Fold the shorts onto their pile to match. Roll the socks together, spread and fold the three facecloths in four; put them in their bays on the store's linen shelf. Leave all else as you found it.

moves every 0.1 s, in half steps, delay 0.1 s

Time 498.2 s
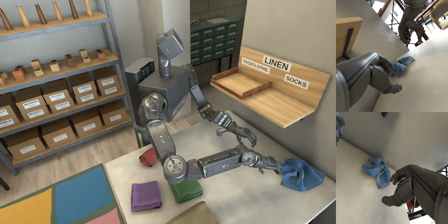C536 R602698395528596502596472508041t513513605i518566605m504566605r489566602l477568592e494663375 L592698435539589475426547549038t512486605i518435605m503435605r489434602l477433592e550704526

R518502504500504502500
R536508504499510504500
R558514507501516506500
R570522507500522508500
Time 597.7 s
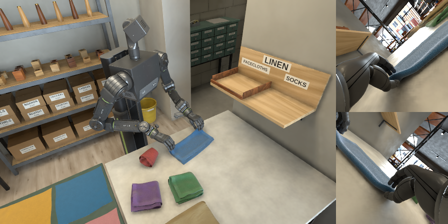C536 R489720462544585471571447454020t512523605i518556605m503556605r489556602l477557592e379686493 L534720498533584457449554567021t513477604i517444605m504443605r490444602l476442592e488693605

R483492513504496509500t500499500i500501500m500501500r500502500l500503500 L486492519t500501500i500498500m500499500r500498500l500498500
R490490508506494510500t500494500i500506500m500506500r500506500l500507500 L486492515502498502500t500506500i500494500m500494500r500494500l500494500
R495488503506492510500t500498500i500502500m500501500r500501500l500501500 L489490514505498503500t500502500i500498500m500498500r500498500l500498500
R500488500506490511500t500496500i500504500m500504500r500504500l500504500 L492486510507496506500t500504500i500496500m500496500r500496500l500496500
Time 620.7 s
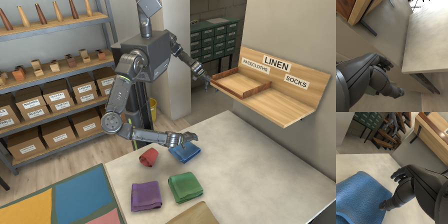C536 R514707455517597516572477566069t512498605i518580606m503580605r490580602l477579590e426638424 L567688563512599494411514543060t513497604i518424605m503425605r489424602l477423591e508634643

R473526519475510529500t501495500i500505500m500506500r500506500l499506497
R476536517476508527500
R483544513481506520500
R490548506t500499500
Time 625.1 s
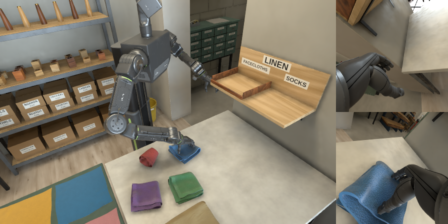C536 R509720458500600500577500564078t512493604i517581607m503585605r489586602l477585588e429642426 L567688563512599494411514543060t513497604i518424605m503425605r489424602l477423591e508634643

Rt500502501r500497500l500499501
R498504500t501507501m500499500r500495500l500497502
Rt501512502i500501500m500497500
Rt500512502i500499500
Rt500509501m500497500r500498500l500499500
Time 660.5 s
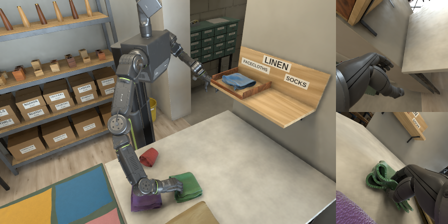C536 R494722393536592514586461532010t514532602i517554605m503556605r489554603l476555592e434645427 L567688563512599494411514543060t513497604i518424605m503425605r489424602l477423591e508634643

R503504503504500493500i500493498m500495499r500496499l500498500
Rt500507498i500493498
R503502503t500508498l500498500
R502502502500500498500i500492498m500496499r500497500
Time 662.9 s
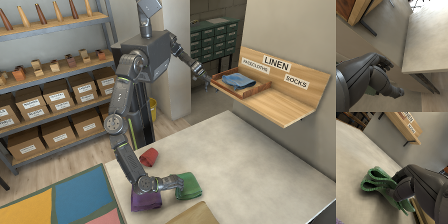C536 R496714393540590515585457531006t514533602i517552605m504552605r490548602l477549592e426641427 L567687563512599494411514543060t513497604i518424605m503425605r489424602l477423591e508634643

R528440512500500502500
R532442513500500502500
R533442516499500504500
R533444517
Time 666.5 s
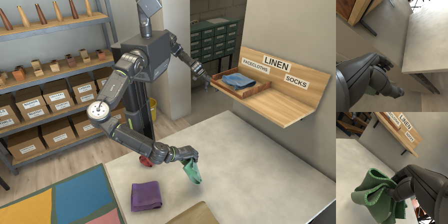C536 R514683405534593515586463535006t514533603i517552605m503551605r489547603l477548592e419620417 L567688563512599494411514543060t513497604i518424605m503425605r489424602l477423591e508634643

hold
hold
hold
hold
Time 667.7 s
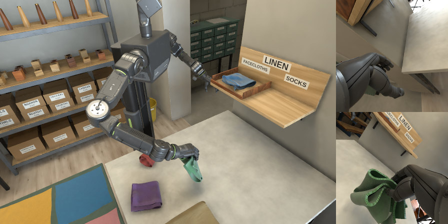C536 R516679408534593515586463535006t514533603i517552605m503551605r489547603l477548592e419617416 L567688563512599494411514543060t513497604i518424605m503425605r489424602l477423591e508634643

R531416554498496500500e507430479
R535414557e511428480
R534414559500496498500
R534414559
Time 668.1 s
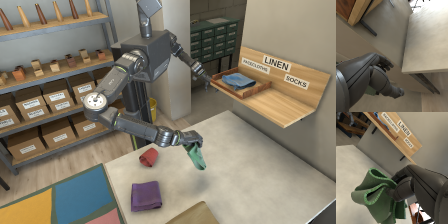C536 R520667415534593514585463537006t514533603i517552605m503551605r489547603l477548592e420608414 L567688563512599494411514543060t513497604i518424605m503425605r489424602l477423591e508634643

R534414561502496498500i500491498
R534414561
R534416561500496498500
R536416561t500511496i500491497m500496499r500499499
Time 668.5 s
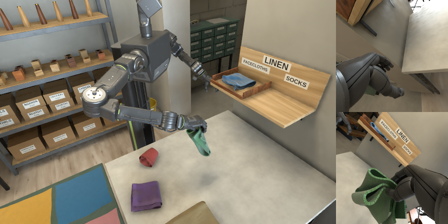C536 R527652426534593515584463539006t514532603i517551605m503551605r489547603l477548592e422601412 L567688563512599494411514543060t513497604i518424605m503425605r489424602l477423591e508634643

R535416563500496500500m500495499l500499500
R535416563t500512496r500499500
R535414565
R535410565500498498500i500491497r500498500
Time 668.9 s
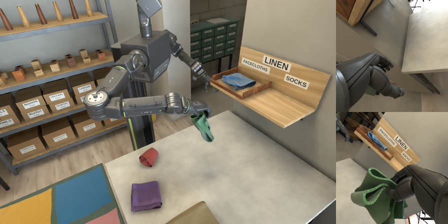C536 R532640434533593516584463540006t514532603i517551605m503550605r489547602l477547592e424605412 L567688563512599494411514543060t513497604i518424605m503425605r489424602l477423591e508634643

R533408565t500513495l500499500
R533406567500496498500i500490497m501495498
R533404567
R532406568
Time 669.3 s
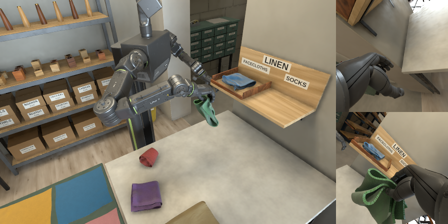C536 R538624446533593516583463542006t514532603i518551606m504550605r489545602l477546592e436614410 L567688563512599494411514543060t513497604i518424605m503425605r489424602l477423591e508634643

R532408568m500495498
R534412571502496500500
R534420571
R538428572500496498500
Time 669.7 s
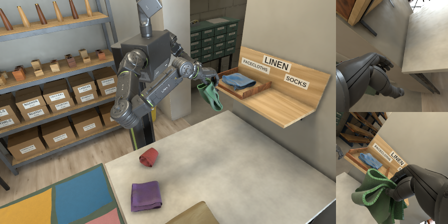C536 R544610457533593517583463543005t514532603i518551606m504550605r489545602l477546592e454617410 L567688563512599494411514543060t513497604i518424605m503425605r489424602l477423591e508634643

R539440572500496498500r500499500e602480510
R541450575e595468513
R545464575e589468515
R549474576500498498500e591474524
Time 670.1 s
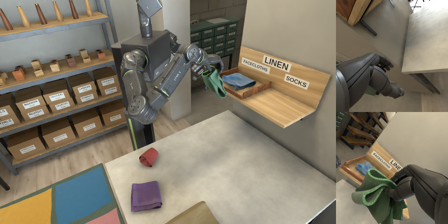C536 R550602467533593517582463544005t515532603i518551606m503550605r489545603l477546592e466614412 L567688563512599494411514543060t513497604i518424605m503425605r489424602l477423591e508634643

R554480579500496498500e585470525
R558484582e587468531
R564486584m500495498
R567488584500498498500
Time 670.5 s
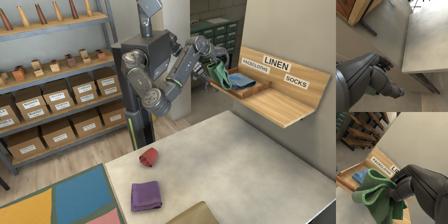C536 R560599481532593518581463545005t515532603i518551606m503550605r489545603l477546592e484608417 L567688563512599494411514543060t513497604i518424605m503425605r489424602l477423591e508634643

R571490585500498498500
R574492584500496498500
R575494580
R576496574
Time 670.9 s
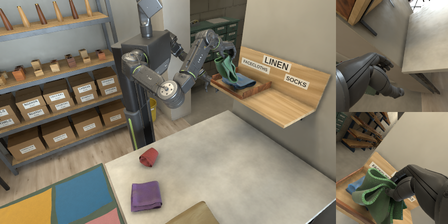C536 R572598495532593518580463547005t515532603i518551606m503550606r489545603l477546592e499605427 L567688563512599494411514543060t513497604i518424605m503425605r489424602l477423591e508634643

R577500570
R577504568
R580512565
R583518561
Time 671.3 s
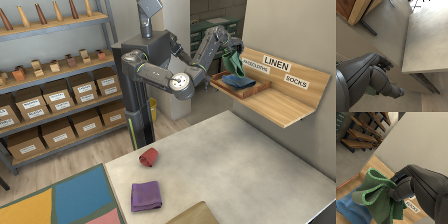C536 R583598505532593518580463547005t515532603i518551606m503550606r489545603l477546592e507604435 L567688563512599494411514543060t513497604i518424605m503425605r489424602l477423591e508634643

R586522558
R584526555
R572524544
R554520532
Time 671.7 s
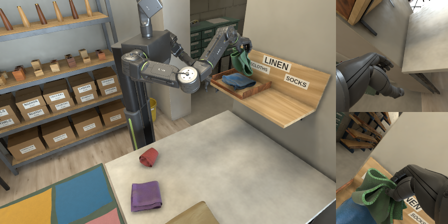C536 R599602516532593518580463547005t515532603i518551606m503550605r489545603l477546592e517603450 L567688563512599494411514543060t513497604i518424605m503425605r489424602l477423591e508634643

R533512517
hold
R502502500
hold
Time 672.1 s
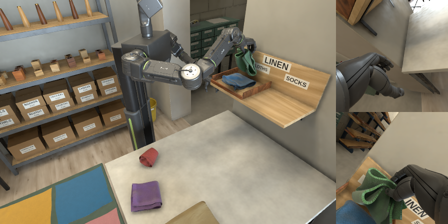C536 R603604518533593518580462547005t515532603i518551606m503550606r489545603l477546592e519603454 L567688563512599494411514543060t513497604i518424605m503425605r489424602l477423591e508634643

hold
hold
hold
hold
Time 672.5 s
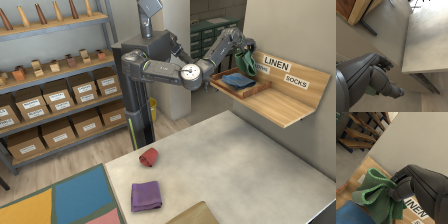C536 R603604518533593519580462547005t515532603i518551606m503550606r489545603l477546592e519603454 L567688563512599494411514543060t513497604i518424605m503425605r489424602l477423591e508634643

R495498497
R493498494
hold
hold
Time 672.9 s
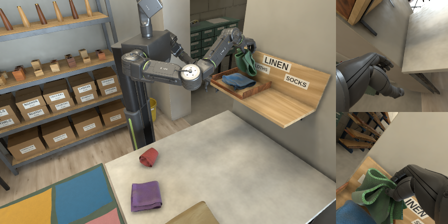C536 R603604518533593519580462547005t515532603i518551606m503550606r489545603l477546592e519603453 L567688563512599494411514543060t513497604i518424605m503425605r489424602l477423591e508634643

R496498499
hold
hold
R502506502
R507516506
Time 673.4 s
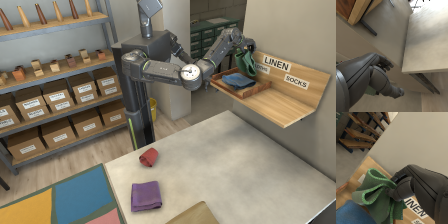C536 R603604518533593519580462547005t515532603i518551606m503550606r489545603l477546592e519603453 L567688563512599494411514543060t513497604i518424605m503425605r489424602l477423591e508634643

R509528506500498502500
R509534506
R503534505502500500500e498514502
R496532501503500497500
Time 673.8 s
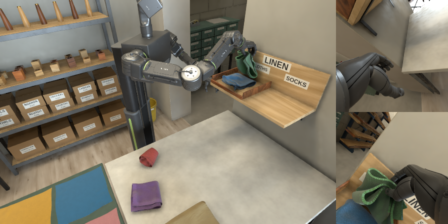C536 R605609519532593519580463547005t515532603i518551606m503550606r489545603l477546592e519605455 L567688563512599494411514543060t513497604i518424605m503425605r489424602l477423591e508634643

R483528492503500495500
R473526484504500493500
R465522480504500493500
R463522480504500493500
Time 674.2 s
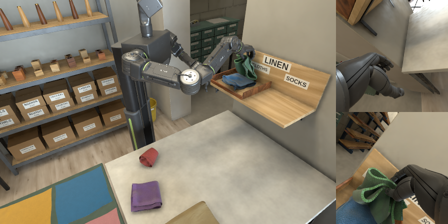C536 R602614518535591520579460546005t515532603i518551606m503550606r489545603l477546592e516610451 L567688563512599494411514543060t513497604i518424605m503425605r489424602l477423591e508634643

R462520479506500493500
R462520479506500493500
R463520480
R463520480503498495500
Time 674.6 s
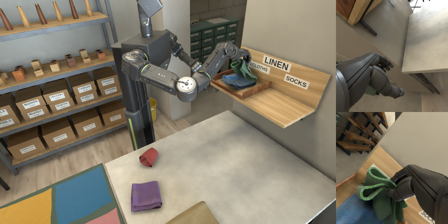C536 R597617515538589523577455545005t515532603i518551606m503550606r489545603l477546592e512615445 L567688563512599494411514543060t513497604i518424605m503425605r489424602l477423591e508634643

R465522480503498495500
R467524481503500495500
R467526483
R469528483503500497500
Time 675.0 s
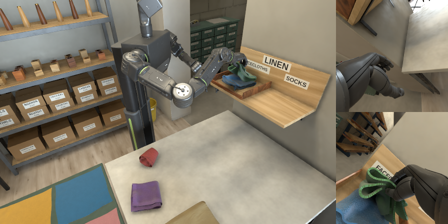C536 R593620512541588524576453545005t515532603i518551606m503550606r489545603l477546592e508619442 L567688563512599494411514543060t513497604i518424605m503425605r489424602l477423591e508634643

R471530483
R472532486501500496500
R476534487500500498500
R478536489500500500500
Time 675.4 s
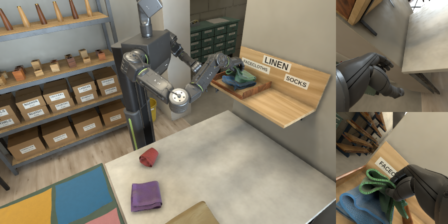C536 R588625510542587525575451544005t515532603i518551606m503550606r489545603l477546592e503624438 L567688563512599494411514543060t513497604i518424605m503425605r489424602l477423591e508634643

R482536490499500504500
R483536492
R485532495497500503500
R489526495
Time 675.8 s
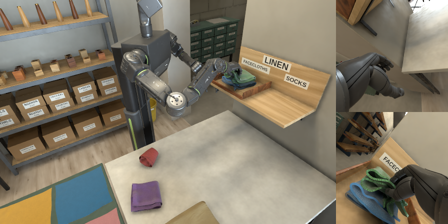C536 R586632508541588525576452544005t515532603i518551606m503550606r489545603l477546592e499628437 L567688563512599494411514543060t513497604i518424605m503425605r489424602l477423591e508634643

R493516496498500502500
hold
hold
hold
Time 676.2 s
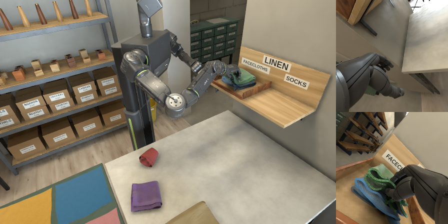C536 R585634508540588524576453545005t515532603i518551606m503550606r489545603l477546592e499628436 L567688563512599494411514543060t513497604i518424605m503425605r489424602l477423591e508634643

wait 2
R497492497498502498500
R498484498495504493500
R498478498490506490500
R500472498487508487500
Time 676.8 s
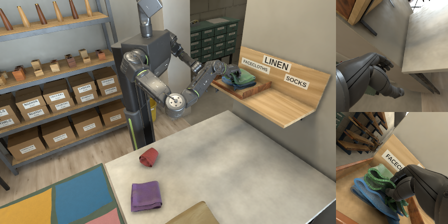C536 R585633508542588522576453545005t515532603i518551606m503550606r489545603l477546592e499628437 L567688563512599494411514543060t513497604i518424605m503425605r489424602l477423591e508634643

R503472497485510484500
R506472493485512482500
R508474490484512480500
R509476488482510480500
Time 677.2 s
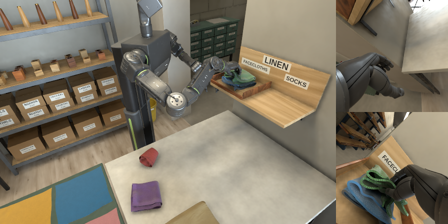C536 R587629507550586512574450544005t515532603i518551606m503550606r489545603l477546592e500628438 L567688563512599494411514543060t513497604i518424605m503425605r489424602l477423591e508634643

R509480488483508484500
R508486490487506487500
R504492493492504492500
R501496496
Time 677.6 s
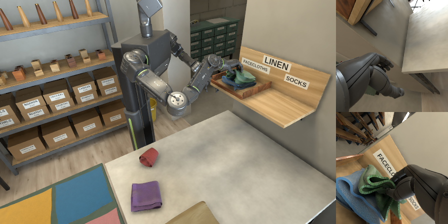C536 R589626505557582503572448546005t515533603i518551606m503550606r489545603l477546592e501627438 L567688563512599494411514543060t513497604i518424605m503425605r489424602l477423591e508634643

R498498498498502498500
hold
hold
R496498499
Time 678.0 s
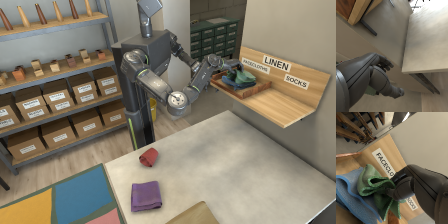C536 R589626504559581501572447546005t515533603i518551606m503550606r489545603l477546592e501628438 L567688563512599494411514543060t513497604i518424605m503425605r489424602l477423591e508634643

R498496500
R500492500497502497500
R504486499495504493500e510488502
R508482500492506490500e511490505
R512478501492506488500
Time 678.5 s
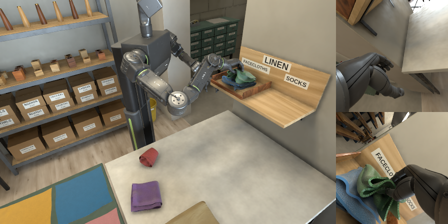C536 R590625504560580499571447545005t515533603i518551606m503550606r489545603l477546592e502626439 L567688563512599494411514543060t513497604i518424605m503425605r489424602l477423591e508634643

R514476501490506488500
R512478501492506490500
R510482500493506492500
R506488499495504495500
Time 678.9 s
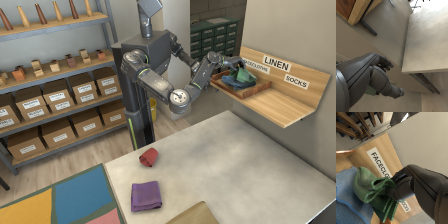C536 R593621504565576493570445546005t515533603i518551606m503550606r489545603l477546592e504625441 L567688563512599494411514543060t513497604i518424605m503425605r489424602l477423591e508634643

R502492498497502495500
hold
hold
hold
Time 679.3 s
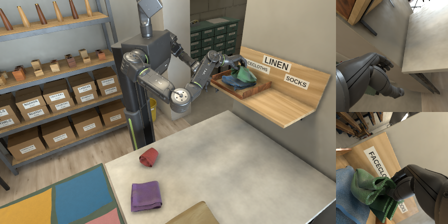C536 R594620504566574491569444546005t515533603i518551606m503550606r489545603l477546592e505625441 L567688563512599494411514543060t513497604i518424605m503425605r489424602l477423591e508634643

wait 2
R493502496504498501500
R489506494507496504500
R485512493511492505500
R481516492513490507500
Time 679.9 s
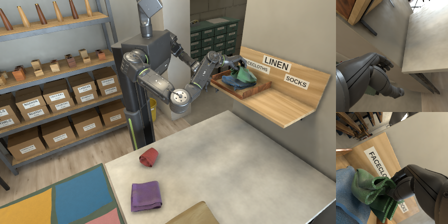C536 R593621504565575494569444545005t515533603i518551606m503550606r489545603l477546592e503626440 L567688563512599494411514543060t513497604i518424605m503425605r489424602l477423591e508634643

R479520491515488507500
R479520491515488507500
R480520496514488509500
R482520498514490509500
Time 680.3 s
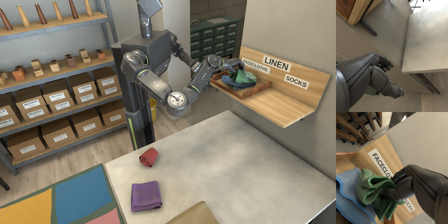C536 R590624503562578505569443545005t515533603i518551606m503550606r489545603l477546592e500628437 L567688563512599494411514543060t513497604i518424605m503425605r489424602l477423591e508634643

R481522502514490511500
R481522504514492511500
R482520508513492513500
R483520511511492515500
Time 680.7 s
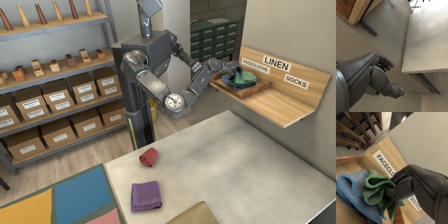C536 R587628504557581514570444544005t515533603i518551606m503550606r489545603l477546592e497629435 L567688563512599494411514543060t513497604i518424605m503425605r489424602l477423591e508634643

R485520511511494515500
R485520511509494514500
R487516512508496512500t500513495
R490512510506496510500
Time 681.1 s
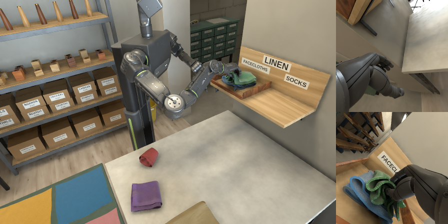C536 R585631506550584519573447544005t515532603i518551606m503550605r489545603l477546592e497629435 L567688563512599494411514543060t513497604i518424605m503425605r489424602l477423591e508634643

hold
hold
hold
hold
hold
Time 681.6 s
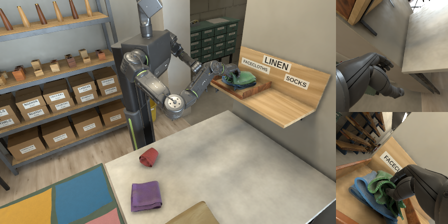C536 R585633507547586522574448544005t515532603i518551606m503550605r489545603l477546592e497629435 L567688563512599494411514543060t513497604i518424605m503425605r489424602l477423591e508634643

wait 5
R500492500502500502500
R505482503501500506500
R511470505500498508500
R517462508500498510500
R519458508499498512500
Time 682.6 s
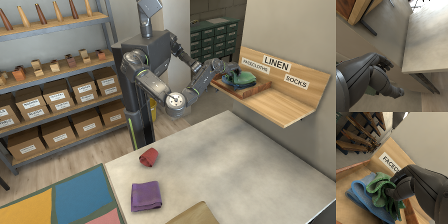C536 R586629508543587522576451544005t515533603i518551606m503550605r489545603l477546592e500625436 L567688563512599494411514543060t513497604i518424605m503425605r489424602l477423591e508634643

R521454509499498512500
R520454511497498514500
R522456511495498513500
R522456513493498513500r500499500
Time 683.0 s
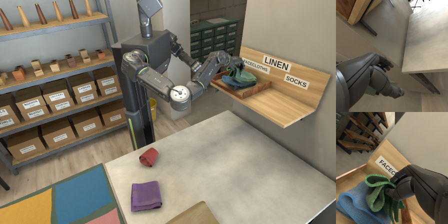C536 R590623510536591521578458546005t515532603i518550606m503549605r489545603l477546592e506618439 L567688563512599494411514543060t513497604i518424605m503425605r489424602l477423591e508634643

R524456513493500513500l500499500
R523456515491500512500
R523458515491500512500
R523460515491500514500
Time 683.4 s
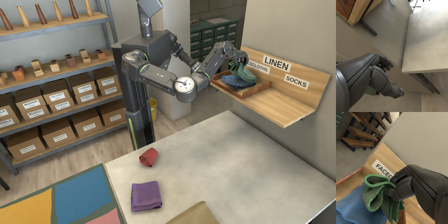C536 R594617512530594518581465547005t515532603i518550606m503549605r489544603l477545592e511612442 L567688563512599494411514543060t513497604i518424605m503425605r489424602l477423591e508634643

R525462516493500515500
R527462518493500513500
R529464519493500513500
R528466521491500512500
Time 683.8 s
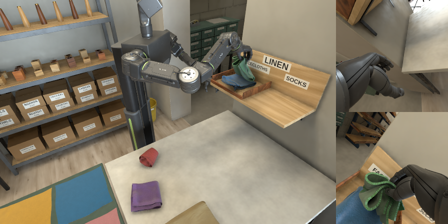C536 R599610515522597513583475549005t515532603i518550606m503549605r489544603l477545592e518602451 L567688563512599494411514543060t513497604i518424605m503425605r489424602l477423591e508634643

R528470521492500510500
R525476518494500509500e522452548
R519480514496500507500e512458537
Re507470522
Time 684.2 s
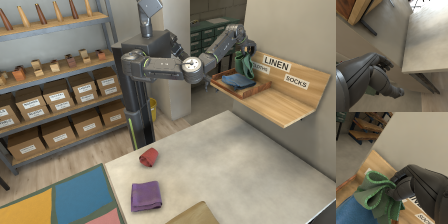C536 R603607518516598510585481550005t515532603i518550605m503549605r489544603l477545592e521597458 L567688563512599494411514543060t513497604i518424605m503425605r489424602l477423591e508634643

Rt500514495
hold
Ri499490497m500495498
hold
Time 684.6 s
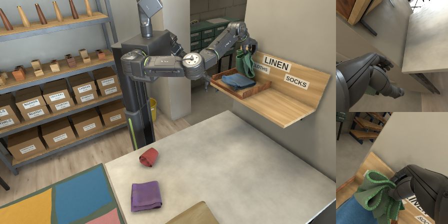C536 R604606518515598509585483550004t515532604i518550605m503549605r489544603l477545592e522593460 L567688563512599494411514543060t513497604i518424605m503425605r489424602l477423591e508634643

hold
Rt500515494r500499500
Rl500499500
hold
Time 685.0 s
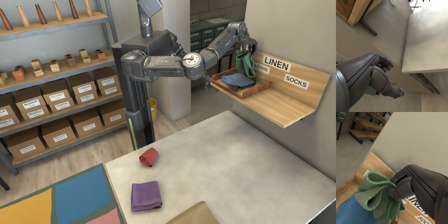C536 R604606518515598509585483550004t514532604i517549606m503549605r489543603l477545592e522593460 L567688563512599494411514543060t513497604i518424605m503425605r489424602l477423591e508634643

hold
hold
hold
hold
